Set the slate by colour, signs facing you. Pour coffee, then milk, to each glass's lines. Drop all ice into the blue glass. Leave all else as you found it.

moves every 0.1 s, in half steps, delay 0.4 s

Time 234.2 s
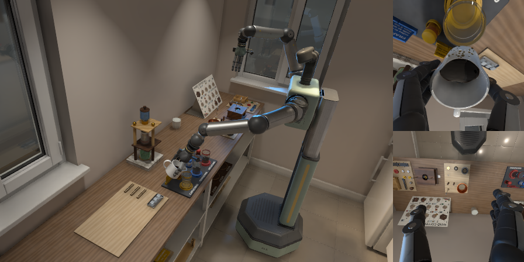C531 R591663755501600500466500406126t500425645i523574647m500574647r477574647e667600753 L490765576452588498505500400080t500551645i523458646m500453647r477460647e594674561

hold
hold
L504506500499498509500
L506514500498498516500
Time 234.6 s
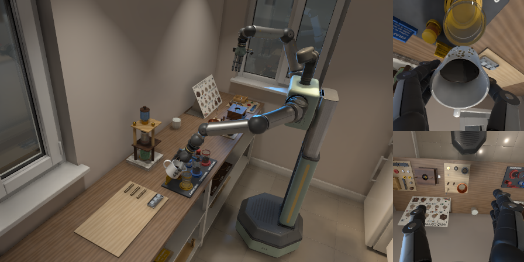C531 R591663755501600500466500406126t500425645i523574647m500574647r477574647e667600753 L490765576452588498505500400080t500551645i523458646m500453647r477460647e594674561

L511508500499500524500
L510492503499500530500
L512488502498500531500
L510488503497500525500
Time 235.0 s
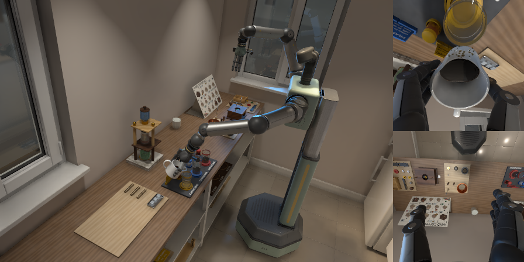C531 R591663755501600500466500406126t500425645i523574647m500574647r477574647e667600753 L490766576449586497505499400080t500551645i523458646m500453647r477460647e596675558

L510492503500500515500
L503492503501502508500
L503494501500502506500
L505494502500500506500
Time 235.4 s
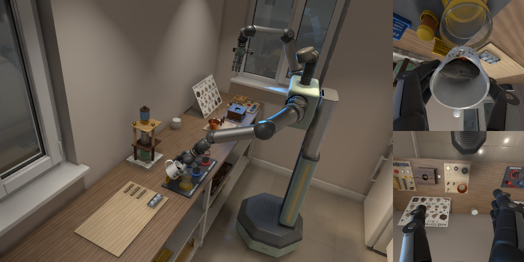C531 R591663755501600500466500406126t500425645i523574647m500574647r477574647e667600753 L491766575434575496506499400080t500551645i523458646m500453647r477460647e602677552

L507494501500500504500
L506494500500500504500
L505492502499500507500
hold
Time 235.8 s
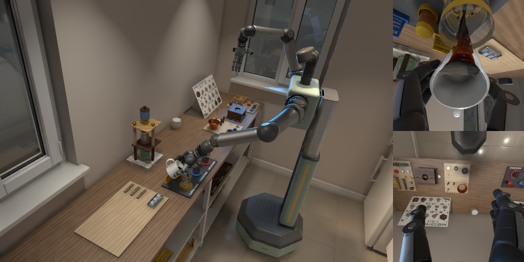C531 R591663755501600500466500406126t500425645i523574647m500574647r477574647e667600753 L491765576428569496505500400080t500551645i523458646m500453647r477460647e605678549

L505492502500500504500
L504492500500500506500
L506494500499500507500
L505492502499500507500
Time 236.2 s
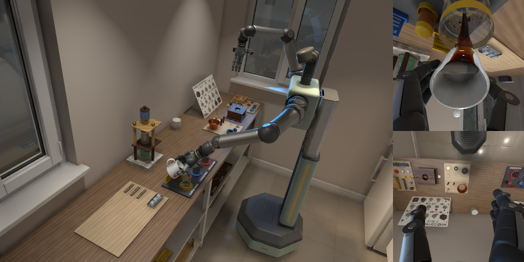C531 R591663755501600500466500406126t500425645i523574647m500574647r477574647e667600753 L492765576425566495505499400080t500551645i523458646m500453647r477460647e606679548

L505492502500500506500
L505492502500500506500
hold
L504496500
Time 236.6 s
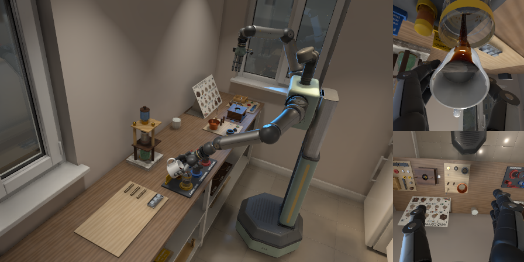C531 R591663755501600500466500406126t500425645i523574647m500574647r477574647e667600753 L492764575422563495506499400080t500551645i523458646m500453647r477460647e608679547

L503498501500500496500
L500500500500500489500
L494502502502500478500
L494504502502500467500
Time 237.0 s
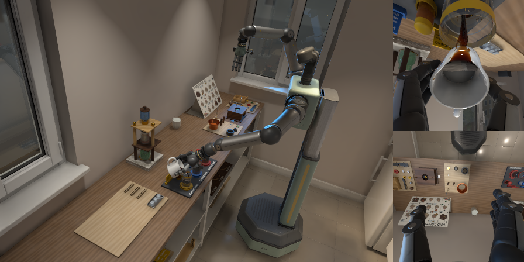C531 R591663755501600500466500406126t500425645i523574647m500574647r477574647e667600753 L492764576420560495506499400080t500551645i523458646m500453647r477460647e608679547

L492502501502500462500
L494502500502500462500e444484553
L498500501501500470500
L501496502499500477500
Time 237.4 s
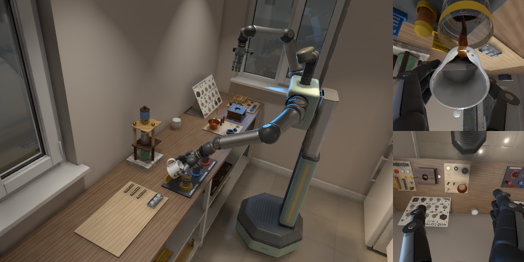C531 R591663755501600500466500406126t500425645i523574647m500574647r477574647e667600753 L492766576428570496505500400080t500551645i523458646m500453647r477460647e604678551

L504496500501498487500
L503494501
hold
hold
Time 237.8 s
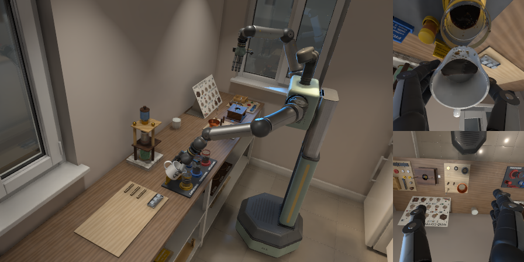C531 R591663755501600500466500406126t500425645i523574647m500574647r477574647e667600753 L490768575448585497505500400080t500551645i523458646m500453647r477460647e595675560

hold
hold
hold
hold
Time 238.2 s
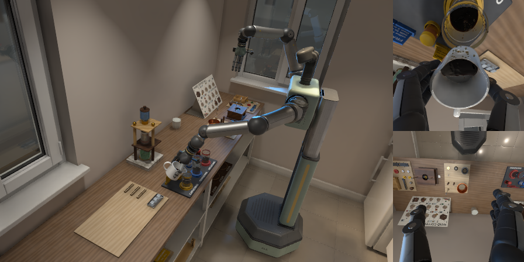C531 R591663755501600500466500406126t500425645i523574647m500574647r477574647e667600753 L490768575452587497506500400080t500551645i523458646m500453647r477460647e594675561

hold
hold
hold
hold
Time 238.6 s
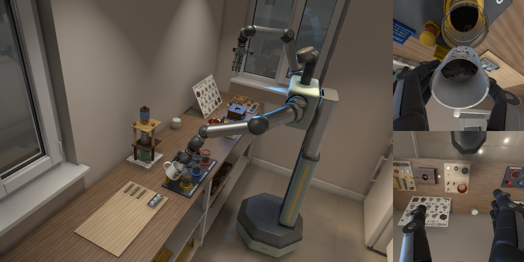C531 R591663755501600500466500406126t500425645i523574647m500574647r477574647e667600753 L490768575451587497506500400080t500551645i523458646m500453647r477460647e594675561

hold
hold
hold
hold
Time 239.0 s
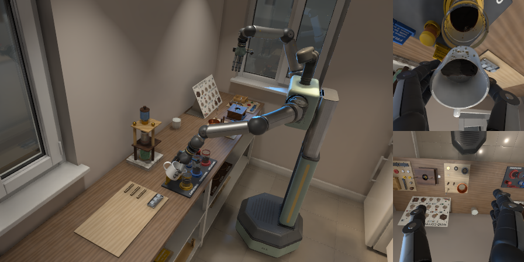C531 R591663755501600500466500406126t500425645i523574647m500574647r477574647e667600753 L490768575451587497506500400080t500551645i523458646m500453647r477460647e594675561

hold
hold
hold
hold
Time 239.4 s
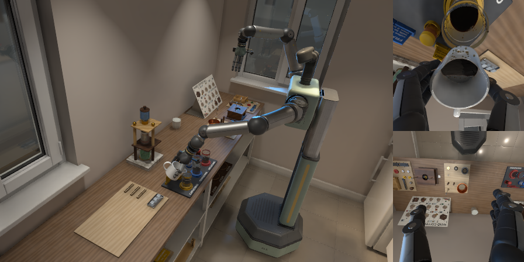C531 R591663755501600500466500406126t500425645i523574647m500574647r477574647e667600753 L490768575451587497506500400080t500551645i523458646m500453647r477460647e594675561

hold
hold
hold
hold
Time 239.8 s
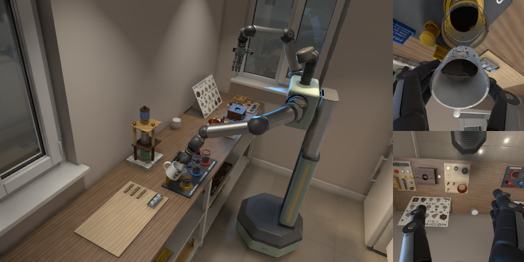C531 R591663755501600500466500406126t500425645i523574647m500574647r477574647e667600753 L490768575451587497506500400080t500551645i523458646m500453647r477460647e594675561

hold
hold
hold
hold
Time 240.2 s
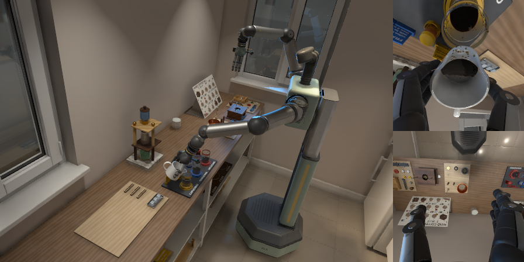C531 R591663755501600500466500406126t500425645i523574647m500574647r477574647e667600753 L490768575451587497506500400080t500551645i523458646m500453647r477460647e594675561

hold
hold
hold
hold
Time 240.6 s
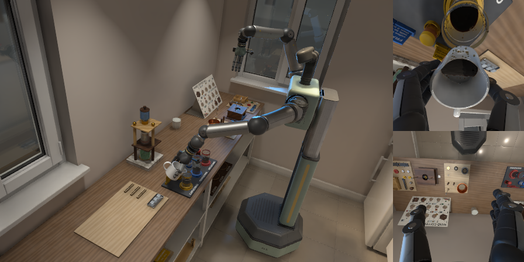C531 R591663755501600500466500406126t500425645i523574647m500574647r477574647e667600753 L490768575451587497506500400080t500551645i523458646m500453647r477460647e594675561

hold
hold
hold
hold
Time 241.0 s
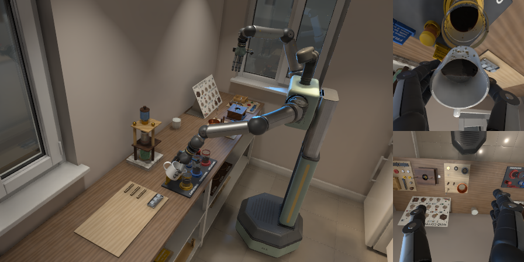C531 R591663755501600500466500406126t500425645i523574647m500574647r477574647e667600753 L490768575451587497506500400080t500551645i523458646m500453647r477460647e594675561

hold
hold
hold
hold
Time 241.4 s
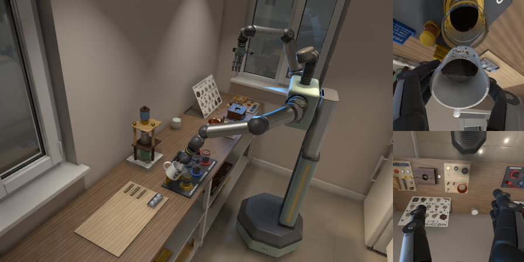C531 R591663755501600500466500406126t500425645i523574647m500574647r477574647e667600753 L490768575451587497506500400080t500551645i523458646m500453647r477460647e594675561

hold
hold
hold
hold
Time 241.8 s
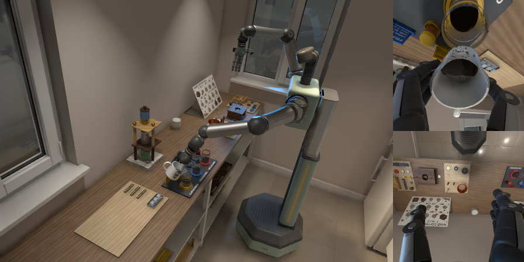C531 R591663755501600500466500406126t500425645i523574647m500574647r477574647e667600753 L490768575451587497506500400080t500551645i523458646m500453647r477460647e594675561

hold
hold
hold
hold
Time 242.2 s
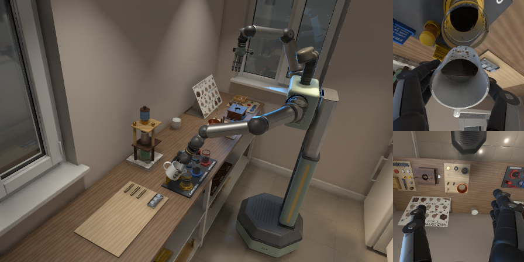C531 R591663755501600500466500406126t500425645i523574647m500574647r477574647e667600753 L490768575451587497506500400080t500551645i523458646m500453647r477460647e594675561

hold
hold
hold
hold
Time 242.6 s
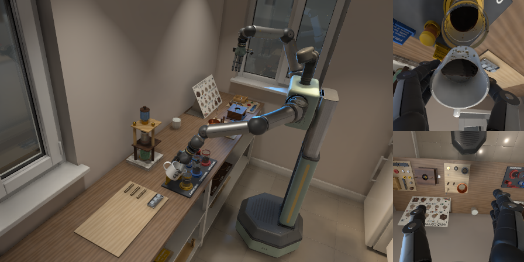C531 R591663755501600500466500406126t500425645i523574647m500574647r477574647e667600753 L490768575451587497506500400080t500551645i523458646m500453647r477460647e594675561

hold
hold
hold
hold
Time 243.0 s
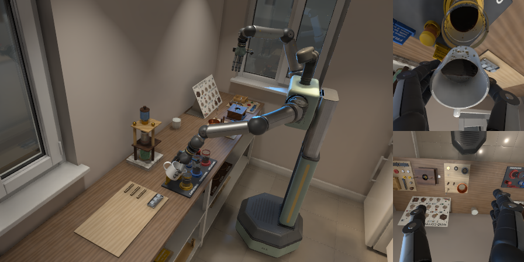C531 R591663755501600500466500406126t500425645i523574647m500574647r477574647e667600753 L490768575451587497506500400080t500551645i523458646m500453647r477460647e594675561

hold
hold
hold
hold
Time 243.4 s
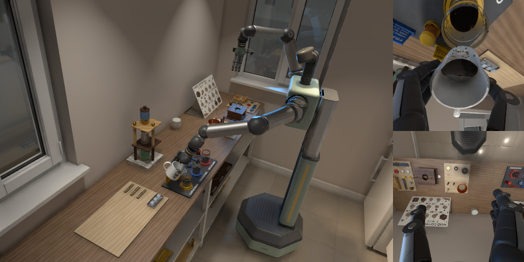C531 R591663755501600500466500406126t500425645i523574647m500574647r477574647e667600753 L490768575451587497506500400080t500551645i523458646m500453647r477460647e594675561

hold
hold
hold
hold
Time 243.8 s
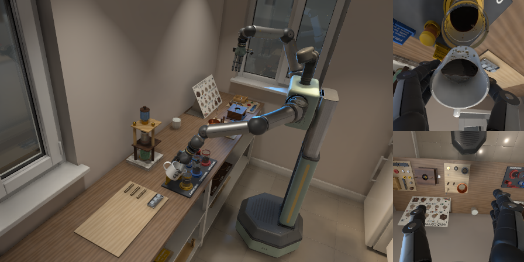C531 R591663755501600500466500406126t500425645i523574647m500574647r477574647e667600753 L490768575451587497506500400080t500551645i523458646m500453647r477460647e594675561

hold
hold
hold
hold
